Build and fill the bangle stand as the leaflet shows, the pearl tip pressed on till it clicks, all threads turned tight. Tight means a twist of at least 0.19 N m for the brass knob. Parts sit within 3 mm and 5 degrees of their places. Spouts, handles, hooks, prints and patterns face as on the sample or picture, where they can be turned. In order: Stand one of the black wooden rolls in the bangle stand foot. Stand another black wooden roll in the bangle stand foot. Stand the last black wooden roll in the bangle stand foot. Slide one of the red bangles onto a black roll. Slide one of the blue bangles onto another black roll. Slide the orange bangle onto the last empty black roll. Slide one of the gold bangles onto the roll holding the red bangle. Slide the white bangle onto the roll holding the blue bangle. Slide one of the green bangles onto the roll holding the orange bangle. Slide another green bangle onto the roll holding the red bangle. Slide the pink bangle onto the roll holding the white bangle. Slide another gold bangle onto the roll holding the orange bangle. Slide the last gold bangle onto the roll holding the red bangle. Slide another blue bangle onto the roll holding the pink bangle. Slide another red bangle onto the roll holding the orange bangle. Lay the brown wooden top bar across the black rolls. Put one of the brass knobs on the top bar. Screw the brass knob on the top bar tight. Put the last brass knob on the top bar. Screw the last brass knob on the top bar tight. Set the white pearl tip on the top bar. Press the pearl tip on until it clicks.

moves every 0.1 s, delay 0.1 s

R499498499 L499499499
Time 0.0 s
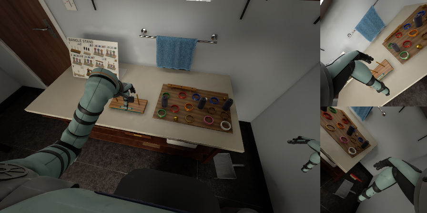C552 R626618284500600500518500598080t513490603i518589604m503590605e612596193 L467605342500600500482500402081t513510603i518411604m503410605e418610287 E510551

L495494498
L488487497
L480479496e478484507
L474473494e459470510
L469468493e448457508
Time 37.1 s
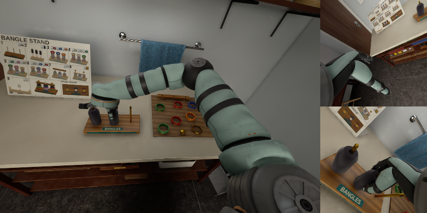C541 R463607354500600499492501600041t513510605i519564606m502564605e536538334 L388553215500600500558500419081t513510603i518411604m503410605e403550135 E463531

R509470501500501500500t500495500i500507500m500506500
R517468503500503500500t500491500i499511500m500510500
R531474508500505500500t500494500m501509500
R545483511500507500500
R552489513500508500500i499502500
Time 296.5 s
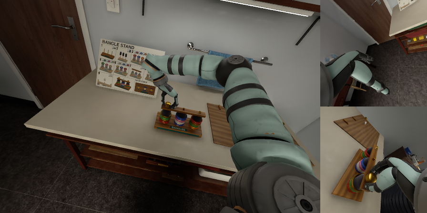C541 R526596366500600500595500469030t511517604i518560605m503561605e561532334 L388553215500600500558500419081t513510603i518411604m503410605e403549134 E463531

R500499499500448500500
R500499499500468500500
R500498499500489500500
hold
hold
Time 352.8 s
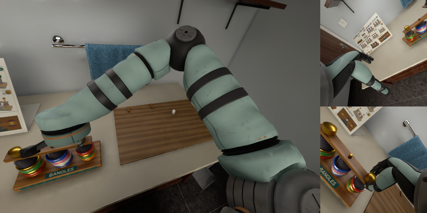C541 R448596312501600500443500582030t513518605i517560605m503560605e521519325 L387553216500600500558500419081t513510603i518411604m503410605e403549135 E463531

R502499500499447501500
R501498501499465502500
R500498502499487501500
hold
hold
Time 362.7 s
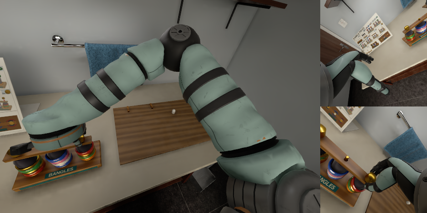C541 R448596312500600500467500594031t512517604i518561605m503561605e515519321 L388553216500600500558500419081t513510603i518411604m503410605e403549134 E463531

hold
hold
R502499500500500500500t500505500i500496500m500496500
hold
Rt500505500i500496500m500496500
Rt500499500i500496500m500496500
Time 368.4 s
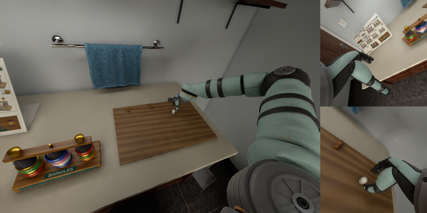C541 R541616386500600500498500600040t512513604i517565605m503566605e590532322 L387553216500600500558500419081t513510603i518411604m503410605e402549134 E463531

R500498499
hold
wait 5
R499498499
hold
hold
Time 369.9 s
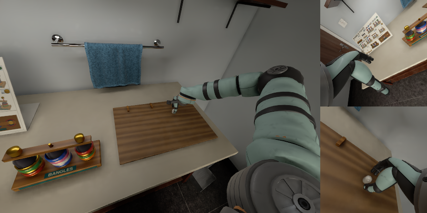C541 R540621385500600500498500600035t513516604i517563605m503565605e588532324 L387553216500600500558500419081t513510603i518411604m503410605e402549134 E463531

R500507499t501514497i500490498m500495499
Rt500501500i500499500m500500501
Rt500496501i500502501m500500501
Rt499492501
Rt500500501i500498500m500497500
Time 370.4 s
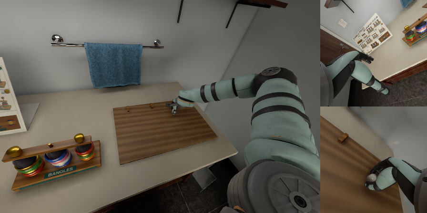C541 R540624385500600500498500600030t513519604i517561605m504563605e586534325 L387553216500600500558500419081t513510603i518411604m503410605e402549134 E463531

Rt500509500i500491500m500491500
Rt500512500i500487500m500488500
Rt500504500i500495500m500495500
Rt500507498i500495498m500497499
R501499499t501514495i500492496m500497498
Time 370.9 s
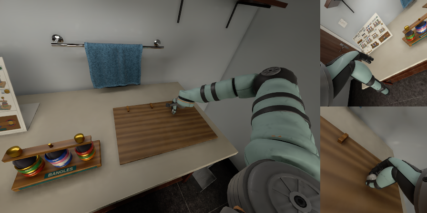C541 R540624385500600500498500600016t513525605i517553606m504554606e586534325 L387553216500600500558500419081t513510603i518411604m503410605e402549134 E463531

Rt502520493i500489496m500495498
Rt502518494m500495498
Rt502516494i499489496
Ri499488496m500494497
hold
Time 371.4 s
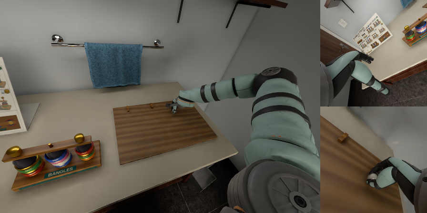C541 R540624385500600500498500600012t513529604i518553605m503554605e586534325 L387553216500600500558500419081t513510603i518411604m503410605e402549134 E463531

R500497500
R500491500
R499483498
R492479492499499500500
R483478486
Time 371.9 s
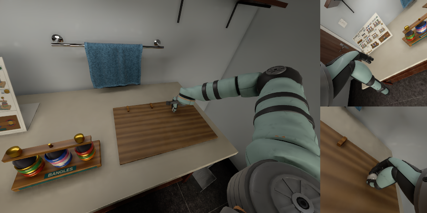C541 R539619384500600500498500600011t513528604i518552605m503553604e588532324 L387553215500600500558500419081t513510603i518411604m503410605e402549134 E463531

R472480478500499500500
R464481473500498500500
R461482471500498500500
R461483470500498500500e479491508
R460483469e475490509
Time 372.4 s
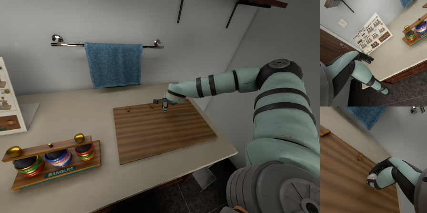C541 R521609371500600500495500600011t513528604i518552605m503553604e585529325 L387553216500600500558500419081t513510603i518411604m503410605e402549134 E463531

R460483469500498500500e472491509
R460484469e470492509
R460484469499498501500e467490507
R460484470499497501500
R461485470
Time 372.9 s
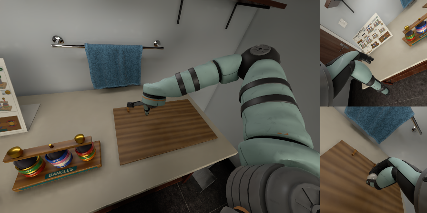C541 R498601355500600500492500600011t513528604i518552605m503553604e569523329 L387553216500600500558500419081t513510603i518411604m503410605e403549134 E463531

R460484470500498500500
R461484469500497500500
R461483469
R461484470499498500500
R460484470500498500500
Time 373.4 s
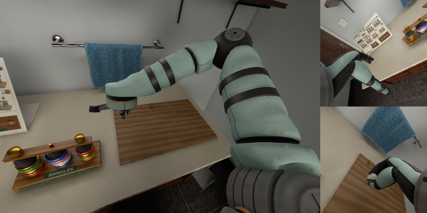C541 R476593338500600500488500599011t513528604i518552605m503553604e548517330 L387553216500600500558500419081t513510603i518411604m503410605e403549134 E463531

R460485469500498501500
R460486469500497501500
R461487470
R461488470500498501500
R460491469499498501500
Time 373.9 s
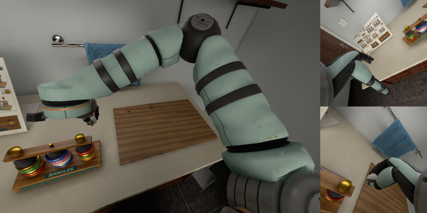C541 R453586322500600500484500599011t513528604i518552605m503553604e524514323 L388553216500600500558500419081t513510603i518411604m503410605e403549135 E463531

R461497470500498500500
R464503472500498500500
R471508477
R478512483500499501500
R486512489
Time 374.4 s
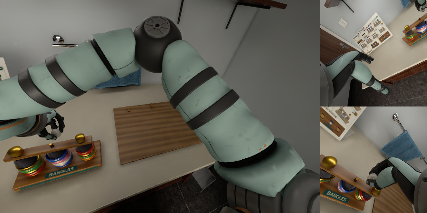C541 R433588307501600500481501598011t513528604i518552605m503553604e504516312 L388553216500600500558500419081t513510603i518411604m503410605e403549135 E463531

R493509493
R498504497
R500500499500499501500
R501499500
hold
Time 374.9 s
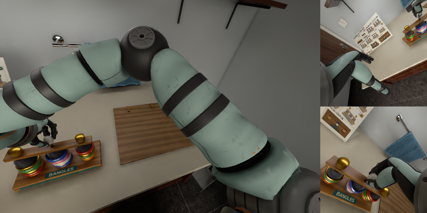C541 R430591304500600500480500598011t513528604i518552605m503553604e499520309 L388553216500600500558500419081t513510603i518411604m503410605e403549135 E463531

hold
R502498500
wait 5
R503499501
hold
R502498500
hold
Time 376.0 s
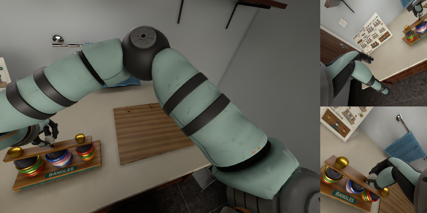C541 R430592305500600500480500598011t513528604i518552605m503553604e499520309 L388553216500600500558500419081t513510603i518411604m503410605e403549135 E463531

hold
R501500498
R501502497
R501503498
R501503499
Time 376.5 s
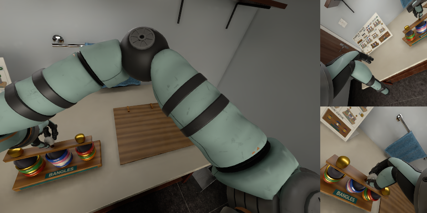C541 R430592304500600500480500598011t513528604i518552605m503553604e499520309 L388553216500600500558500419081t513510603i518411604m503410605e403549135 E463531

R501502500
R501502500
R502502500
R502503500
hold
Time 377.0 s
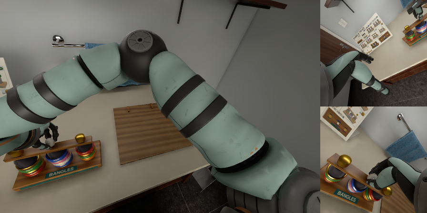C541 R430594304500600500480500598011t513528604i518552605m503553604e498521309 L388553216500600500558500419081t513510603i518411604m503410605e403549135 E463531

hold
hold
R503502501
R504504502
R504505502501500500500t502517494i498488496m501496499
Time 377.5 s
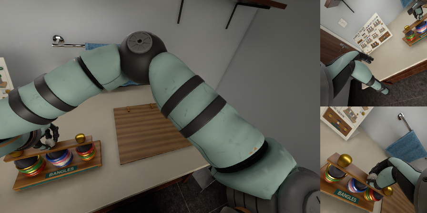C541 R430595304500600500480500598011t514528604i518552605m503552604e498522309 L388553216500600500558500419081t513510603i518411604m503410605e403549135 E463531

R504505502
hold
hold
R502499501500500500500
Rt498517494i500488496m501499500
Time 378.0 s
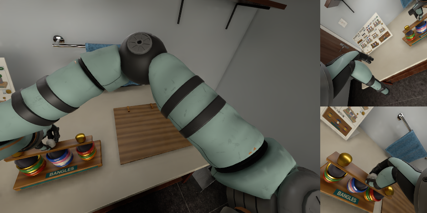C541 R430596305500600501480499598011t516527604i516552605m504551604e498522310 L388553216500600500558500419081t513510603i518411604m503410605e403549135 E463531

hold
hold
R502498500
Rt497517494
hold
R502499500
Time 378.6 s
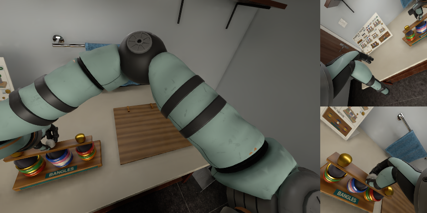C541 R430595304500600501480499598012t515527604i517552605m504552605e498522309 L388553216500600500558500419081t513510603i518411604m503410605e403549135 E463531

Rt497516494i500489496m500497499
R503501501t499508497i500495498m500498499
R504504502499500500500t501500500i499500500m500499500
R504504502t501499500i500501500m500501500
Rt500498500i500502500m500503500
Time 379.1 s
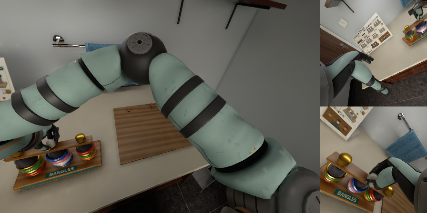C541 R430596305500600500480500598014t515526604i517554605m504552605e498522310 L388553216500600500558500419081t513510603i518411604m503410605e403549135 E463531

R502501501t499498500i500502500m500504500
Rt499498500i500503500m500505501
Rt498491500i500508500m500512501
Rt497489500i500508500m500514501
R501495500t498492500i501506500m499515501
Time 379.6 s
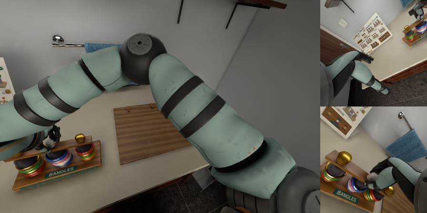C541 R431597305500600500480500598026t515520604i517559605m504558604e498523310 L388553216500600500558500419081t513510603i518411604m503410605e403549135 E463531

R501487500t499497500m499505501
R504479502501503500500m499499500
R509474507504506500500m500496500
R516475514507509501500m500497500
R523480521509512501500
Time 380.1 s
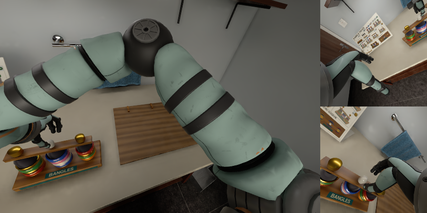C541 R433588307500600504486496599037t513514604i518564605m503565605e500517309 L388553216500600500558500419081t513510603i518411604m503410605e403549135 E463531

R527485526510514501500
R528489527510514500500
R527493526510514499500
R526495525510514498500
R526496525511514498500
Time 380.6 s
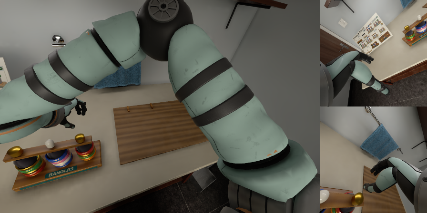C541 R447582321502598522512478597037t513515604i518564605m503564605e506509308 L388553216500600500558500419081t513510603i518411604m503410605e403549135 E463531

R527497526511514498500e501500501
R527497527510514497500
R528498528510514496500
R526499526509512497500
R523501523507510497500
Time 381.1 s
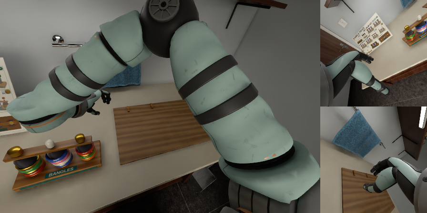C541 R462581337515591538534459585036t513515604i518564605m503564605e507507308 L388553216500600500558500419081t513510603i518411604m503410605e403549135 E463531

R518503517505507498500
R512505511503504499500
R507504506
hold
hold
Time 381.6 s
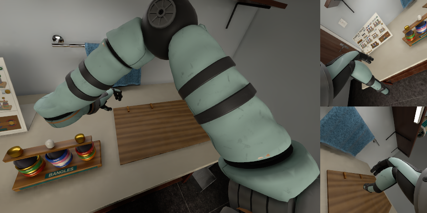C541 R468583344521588542541453579036t513515604i518564605m503564605e508509310 L388553216500600500558500419081t513510603i518411604m503410605e403549134 E463531

hold
B499505504
B496517513
B492532524
B488544533
B487549537
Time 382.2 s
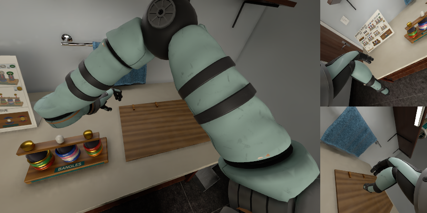C541 R468584343521589541541454579036t513515604i518564605m503564605e506508307 L387552215499600499558500419081t513510603i518411604m503410605e401549132 E463531

B488546534
B491536527
B495521517
hold
hold
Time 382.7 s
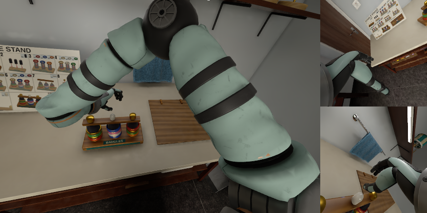C540 R469583345522588542540452578036t513515604i518564605m503564605e510509313 L389554217501600501558500419081t513510603i518411604m503410605e405549137 E463531

hold
hold
hold
hold
hold
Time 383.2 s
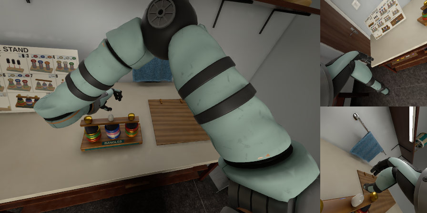C541 R468583344521588542540453579036t513515604i518564605m503564605e508509310 L387553215500600500558500419081t513510603i518411604m503410605e403549134 E463531

hold
hold
hold
Rt502501500i500503500
Rt521511499i501513500m500508502
